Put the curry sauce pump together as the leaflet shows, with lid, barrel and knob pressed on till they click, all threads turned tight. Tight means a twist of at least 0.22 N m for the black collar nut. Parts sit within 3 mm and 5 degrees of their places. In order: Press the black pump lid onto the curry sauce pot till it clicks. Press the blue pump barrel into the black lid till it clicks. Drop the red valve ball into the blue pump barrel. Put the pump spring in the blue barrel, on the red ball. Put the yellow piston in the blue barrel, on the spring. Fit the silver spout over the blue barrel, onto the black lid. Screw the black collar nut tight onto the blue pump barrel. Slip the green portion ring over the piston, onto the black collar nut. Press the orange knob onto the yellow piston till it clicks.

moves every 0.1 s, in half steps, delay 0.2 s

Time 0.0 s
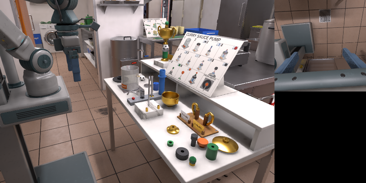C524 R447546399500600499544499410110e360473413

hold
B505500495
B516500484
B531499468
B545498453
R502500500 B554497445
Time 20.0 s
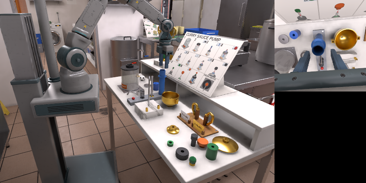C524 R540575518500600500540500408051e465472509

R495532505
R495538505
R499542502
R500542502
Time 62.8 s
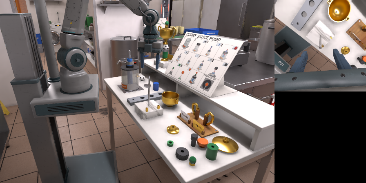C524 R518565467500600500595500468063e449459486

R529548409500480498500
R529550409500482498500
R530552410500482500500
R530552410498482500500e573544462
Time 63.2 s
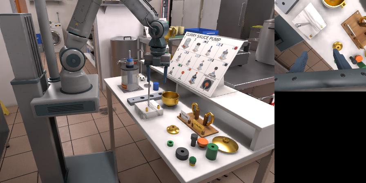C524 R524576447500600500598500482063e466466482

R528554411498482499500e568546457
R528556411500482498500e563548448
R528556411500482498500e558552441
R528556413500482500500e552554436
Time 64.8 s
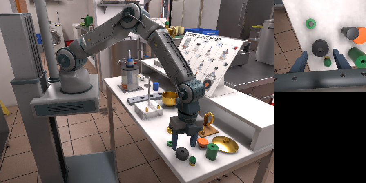C524 R543615388500600500597500523063e498504442

R500510500
R500522500
R500534498
R500538498e511526495
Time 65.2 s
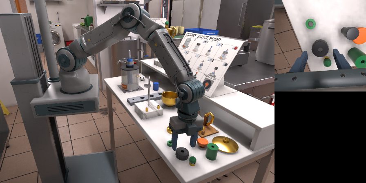C524 R543617388500600500597500523063e498505442

R500532500
R500522502
R500510500
hold
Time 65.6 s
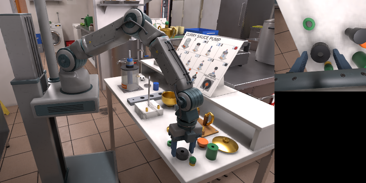C524 R543624388500600500597500523063e500510441

hold
R498500500500500500460
R498500500500500500460
R500500500500500500460
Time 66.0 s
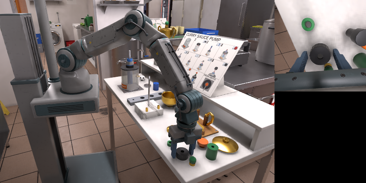C524 R543625388500600500597500523063e500510441

R500500500500500500490
R500500500500500500490
R500500500500500500490
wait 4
R500484500500498500500
R499466502500494500500
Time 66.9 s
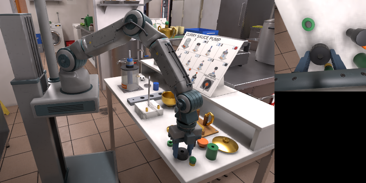C524 R543625388500600500597500523048e500510441

R495440514500486500500e475450506
R492420527500480500500e458428506
R486410543500476500500e444414507
R482414560500474500500e441414518
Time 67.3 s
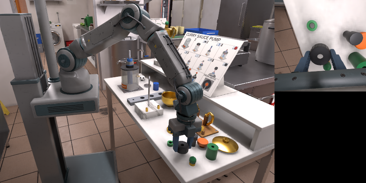C524 R542613391500600500595500532048e495500442

R478420569500472500500e441420527
R475426576500472502500e442428531
R474432580500472502500e443434538
R473436585502474501500e447440546
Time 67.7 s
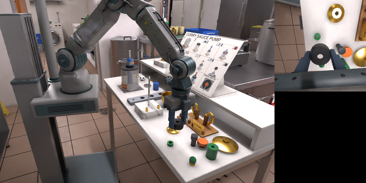C524 R537595405500600499586500551048e482482447

R472440589502474500500
R472444589500472500500
R473448591500472502500
R471452591500474502500
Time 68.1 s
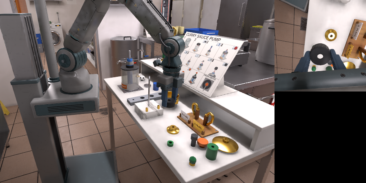C524 R531582424501600499574500567048e469470457

R469454594500474502500
R469454594502472500500
R472458595502472500500
R470460596500474502500
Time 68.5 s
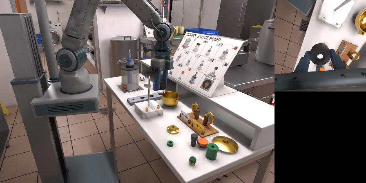C524 R525572444500600500558500581048e456462466

R470462596500474502500
R470464598500472500500
R468468598502472500500
R468470598502474501500
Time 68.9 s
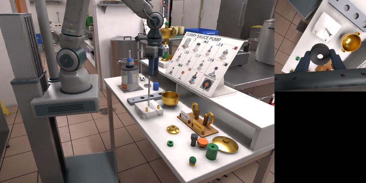C524 R518563465500600499541500591048e444457472

R468472598500474502500
R469472600500472500500
R469474602500472500500
R469478602502474500500
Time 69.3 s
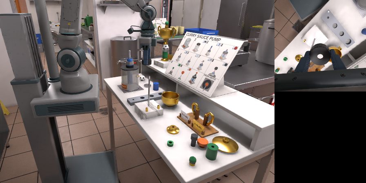C524 R511557487500600499521500598048e435455476

R469482600502474501500
R467482601500472502500
R467486603500472500500
R470490604500472500500
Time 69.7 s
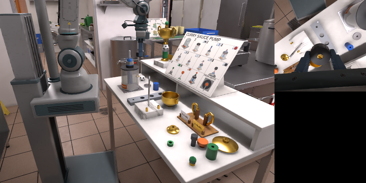C524 R504553509500600500501500600048e431455478

R469492602502474500500
R467494603502474500500
R467500603500472502500
R469504602500472502500
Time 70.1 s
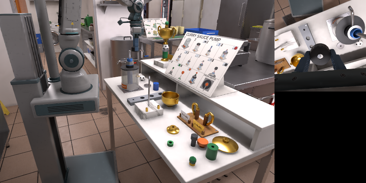C524 R497551532501600500480500598048e434456482

R470510598502474500500
R470512590502476500500
R479512567500482500500
R490510542500490500500
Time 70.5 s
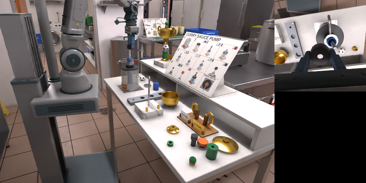C524 R490553553500600500461500592048e442458489

R494504518
hold
hold
hold
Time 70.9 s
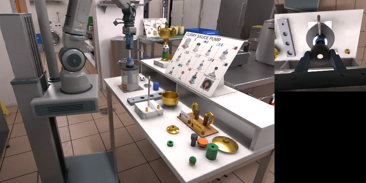C524 R488554559500600500457500590048e444459491

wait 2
R500506498
R500514498
R500524498
R500532498
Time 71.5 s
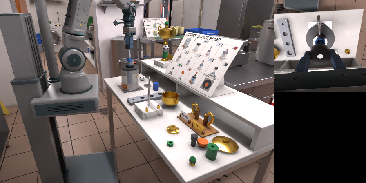C524 R488555558500600500457500590048e445459491

R502532500
R502530500
R500530500
R500532500
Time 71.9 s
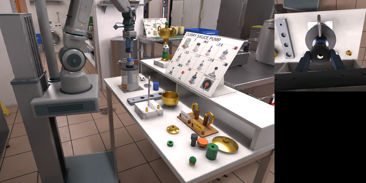C524 R488561558500600500457500590048e448460493

R500538500
R500540500
R500532500
R500520500
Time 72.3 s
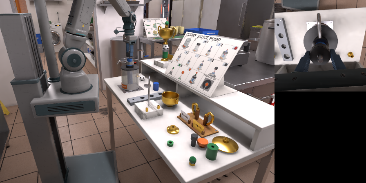C524 R488569558500600500457500590048e451462495

R500510498
hold
hold
R499502496500530500500
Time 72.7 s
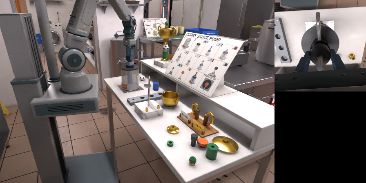C524 R488573559500600500457500590048e453463496

R500504498500564500500
R500504498500590500500
R500504498500604500500
R500502498500610500500e479498515
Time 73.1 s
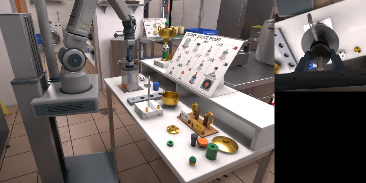C524 R488573559500600500496500600048e451462497

R498502499500610500500
R498502499500610500500
R500502500500610500500
R500502500500610500500
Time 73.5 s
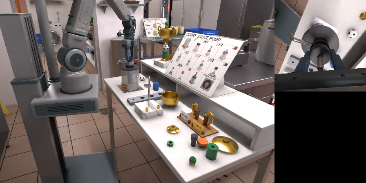C524 R488573558500600500570500572048e447462500

R500502500500610500500
R500502500500610500500
R500502500500612500500
R500502502498612500500
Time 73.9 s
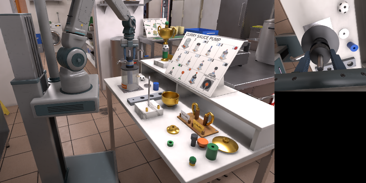C524 R488573558500600500600500498048e445462502

R500502502500610500500
R502502501500610500500
R502502501500610500500
R502502501500610500500
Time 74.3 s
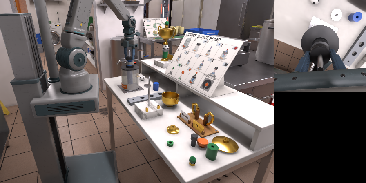C524 R488573558500600500567500425048e443462504

R502502501500610500500
R502502501500610500500e483502516
R504502499500610500500
R504502499500610500500
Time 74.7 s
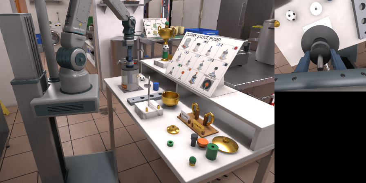C524 R488573559500600500491500400048e440462507

R504502499500610500500
R504502499500610500500
R503502497500610500500
R503502497500610500500
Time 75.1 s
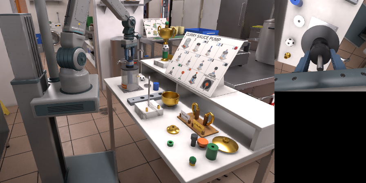C524 R488573559500600500421500438048e437462509

R501502498498610500500
R501502498500610500500
R501502498500608500500e480506521
R501502498500598502500
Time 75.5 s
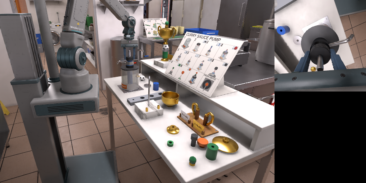C524 R488573559500600500401500515048e434463512

R501502498500580500500
R501502498500546500500
R501500498500516502500
hold
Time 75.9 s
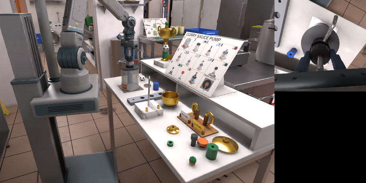C524 R488573559501600500424500565048e431464515

hold
R501500498500500500511
hold
R500500498500500502500
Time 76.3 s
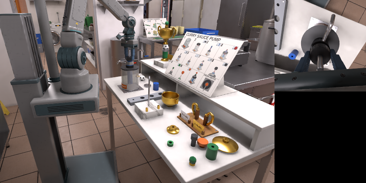C524 R489573558501600500425501567059e431464515

hold
R500500500500494500500
R500500500500470500500
R500500500500442500500
